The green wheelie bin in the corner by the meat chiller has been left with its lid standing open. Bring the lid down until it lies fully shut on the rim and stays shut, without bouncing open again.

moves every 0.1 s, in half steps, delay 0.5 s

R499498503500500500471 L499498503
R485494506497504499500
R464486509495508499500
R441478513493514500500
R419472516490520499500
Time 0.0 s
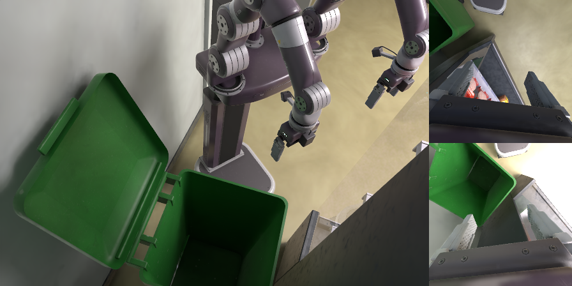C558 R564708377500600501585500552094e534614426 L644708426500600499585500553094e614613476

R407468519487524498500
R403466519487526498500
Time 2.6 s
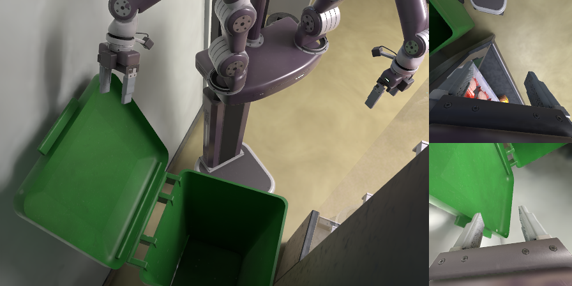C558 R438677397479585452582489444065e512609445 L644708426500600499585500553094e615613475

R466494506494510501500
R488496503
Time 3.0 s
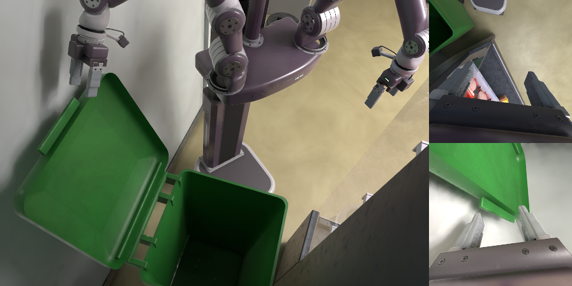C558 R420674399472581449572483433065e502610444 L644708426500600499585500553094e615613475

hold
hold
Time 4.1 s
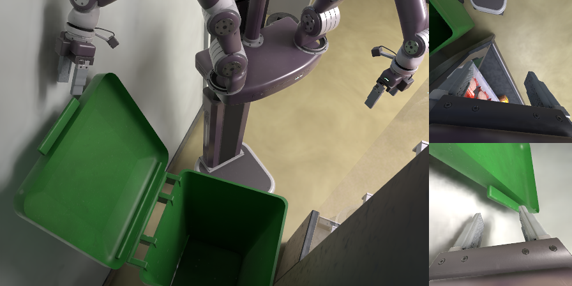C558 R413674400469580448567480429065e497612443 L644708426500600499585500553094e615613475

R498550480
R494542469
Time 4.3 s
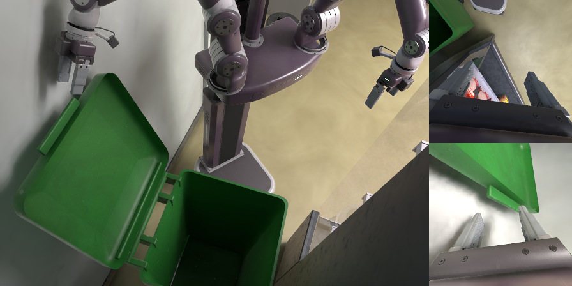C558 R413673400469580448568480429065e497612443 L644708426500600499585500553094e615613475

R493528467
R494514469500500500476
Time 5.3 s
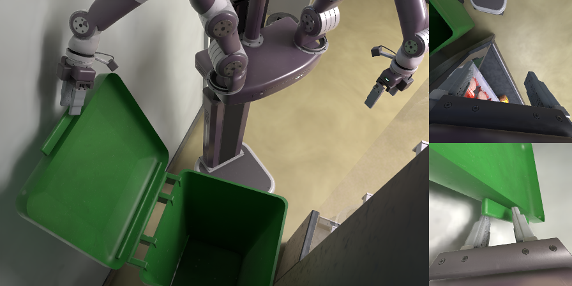C558 R412687392469580449568481429041e491614439 L644708426500600499585500553094e615613475

R555482487510490506500
R566480483511488507500
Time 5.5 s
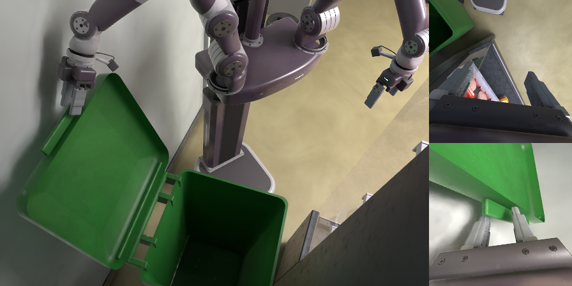C558 R412687392469580449568481429041e491614439 L644708426500600499585500553094e615613475

R579478480512486509496
R590480476513484511500
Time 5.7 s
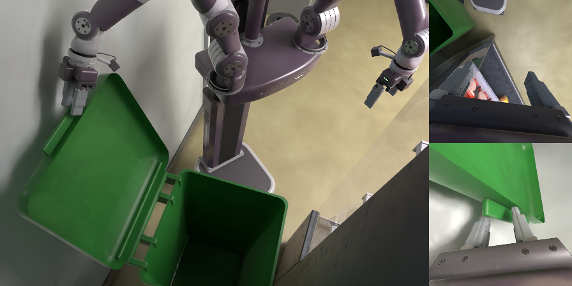C558 R414686391467580449569484430038e494613439 L644708426500600499585500553094e615613475

R598482474514482513500
R602486474512482514500
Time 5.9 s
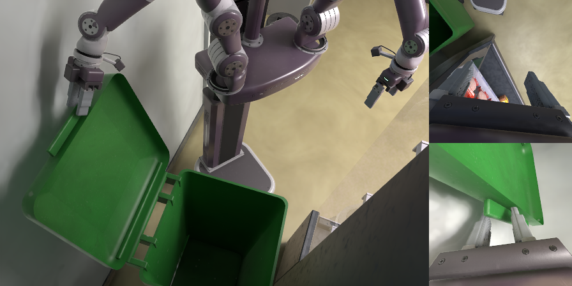C558 R418685390468581451571487431038e496613440 L644708426500600499585500553094e615613475

R602490474511482515500
R600494477511480515500
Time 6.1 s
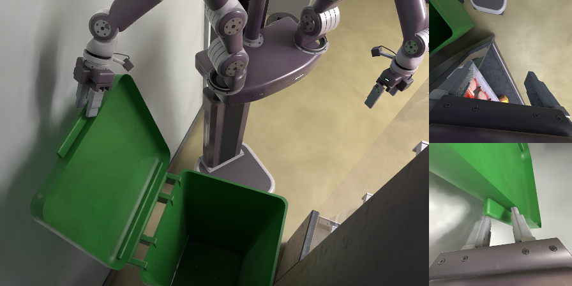C558 R426683388467582453575492434034e502611440 L644708426500600499585500553094e615613475

R598498478511480515497
R599504480508480514500
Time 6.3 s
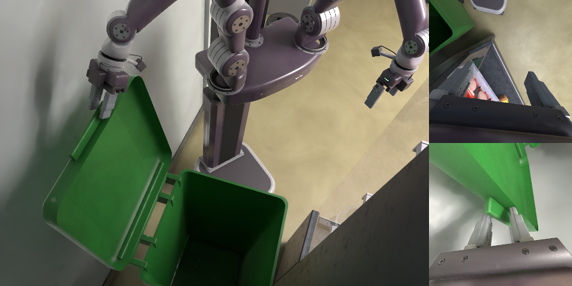C558 R436681385466583456579500439034e510609442 L644708426500600499585500553094e615613475

R597510481506480515500
R594514483503480514500
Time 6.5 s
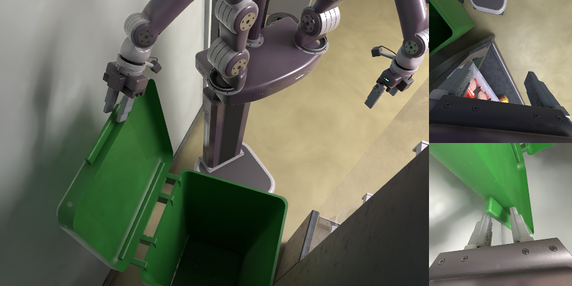C558 R450680381463583458583510446034e520608448 L644708426500600499585500553094e615613475

R593516481501478513500
R591522482500476512500
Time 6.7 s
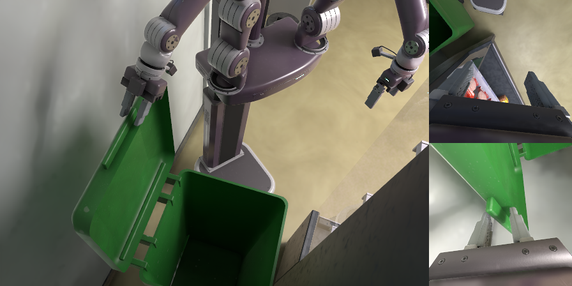C558 R460680379461582459586517452031e524609453 L644708426500600499585500553094e615613475

R590526483498476513503
R589528482495474512500
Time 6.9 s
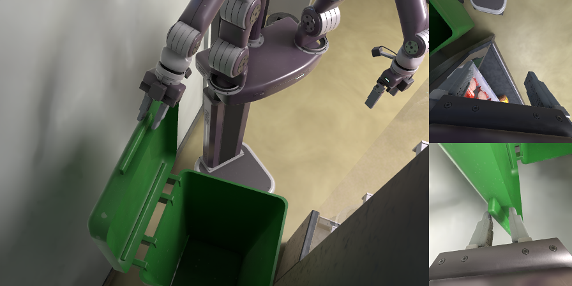C558 R471681377458581458588524459031e526609458 L644708426500600499585500553094e615613475

R589532482493470511500
R589538482493468511500
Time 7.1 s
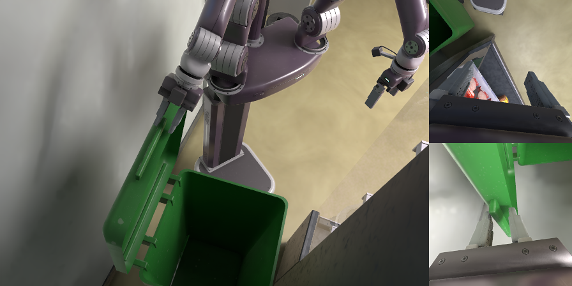C558 R479682375457579456589529464031e525610460 L644708426500600499585500553094e615613475

R590540483493468511504
R587544482491466512500
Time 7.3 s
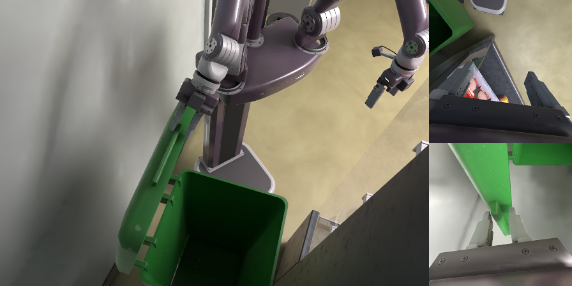C558 R491685373456575451590535474034e522610462 L644708426500600499585500553094e615613475

R584548477492466514500
R582552474495468515500
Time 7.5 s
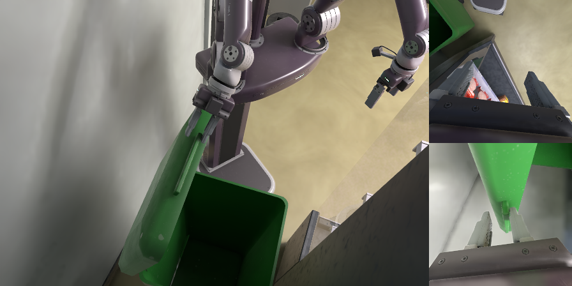C558 R501688370458571444590539482034e519610460 L644708426500600499585500553094e615613475

R578554471496468514504e548518419
R575558471496470514500
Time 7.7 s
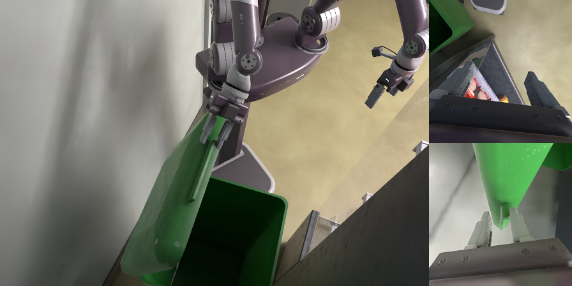C558 R508691368461568438590542490038e518610458 L644708426500600499585500553094e615613475

R574562472498472513500
R571566471498474513500
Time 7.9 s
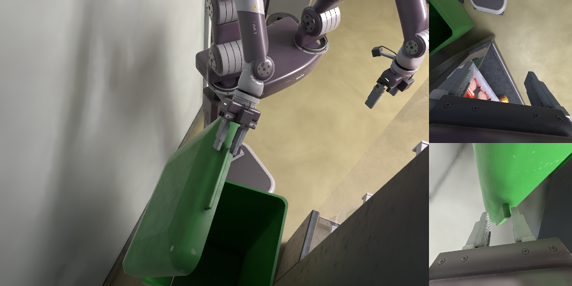C558 R520698365467563430587548502038e520611449 L644708426500600499585500553094e615613475

R566568471501476513504
R562572471501480513500
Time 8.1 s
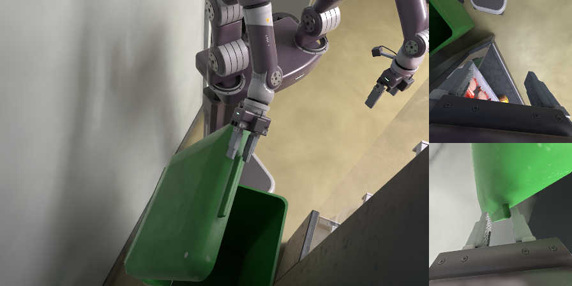C558 R527702362470560426585552509042e522612444 L644708426500600499585500553094e615613475

R559574471501482513500
R556578473503482514500
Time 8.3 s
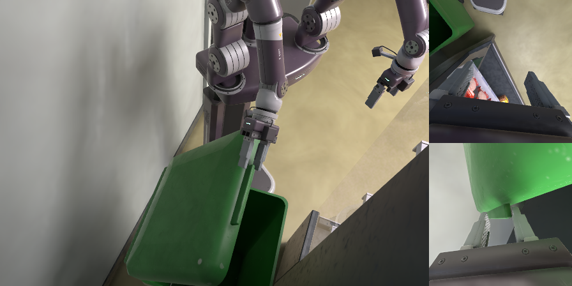C558 R536709359476558422580557517042e529615435 L644708426500600499585500553094e615613475

R551580473506484515503
R547582473506488515500
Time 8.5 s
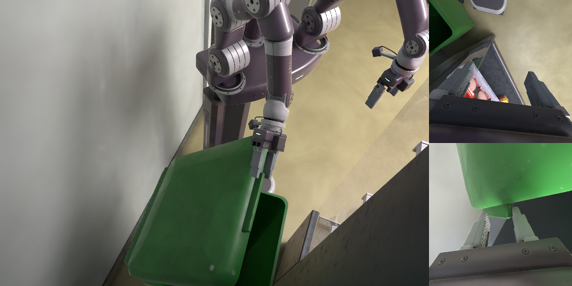C558 R546718355481556420574562526047e540623424 L645708426500600499585500553094e615613475

R545584474506488515500
R542586476507490517500
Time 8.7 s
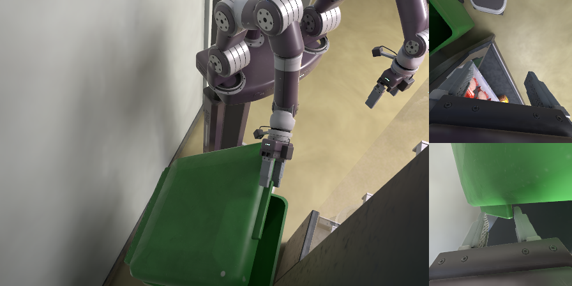C558 R554726352484556418569565531047e548630417 L645708426500600499585500553094e615613475

R538586478505492518503
R536588479505494518500
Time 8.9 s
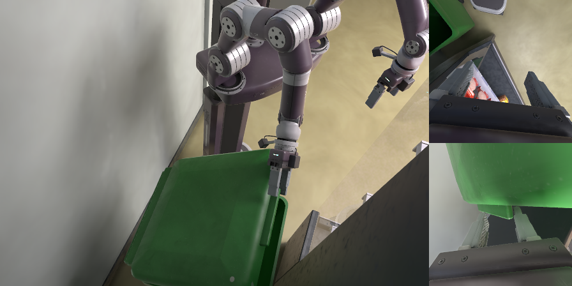C558 R561735349486557419563568537050e554637412 L645708426500600499585500553094e615613475

R533588481507496517500
R528588484507498517500
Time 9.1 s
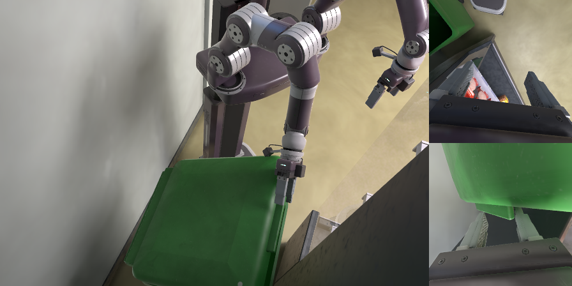C558 R565742347486558420559570540050e557641410 L645708426500600499585500553094e615613475

R525590483505498518503
R522592485505498518500
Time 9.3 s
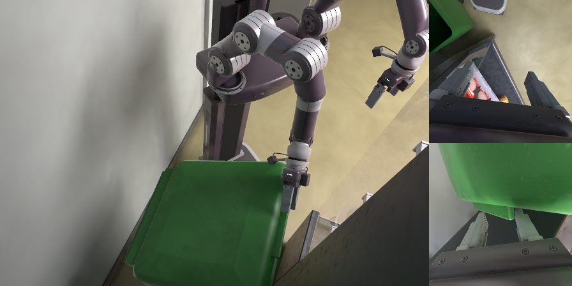C558 R570752345485559421553572545054e563650406 L645708426500600499585500553094e615613475

R518592487507498517500
R515588489508498514500
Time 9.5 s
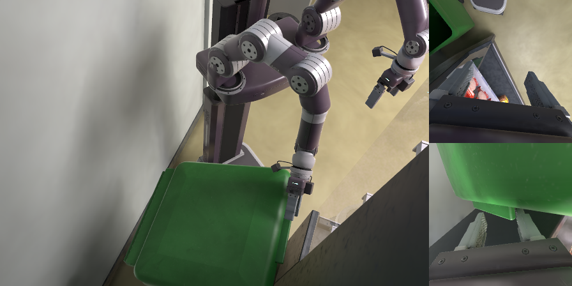C558 R576765343482561423545575548054e571664402 L645708426500600499585500553094e614612475

R510582490508500514503
R508574491507500512500
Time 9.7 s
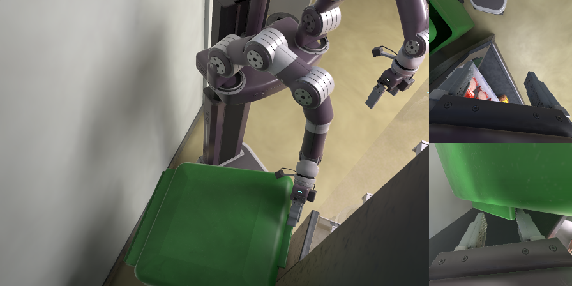C558 R579772341479561424541576550057e573669402 L645708426500600499585500553094e614612475

R505566493506498510500
R503556494505498509500
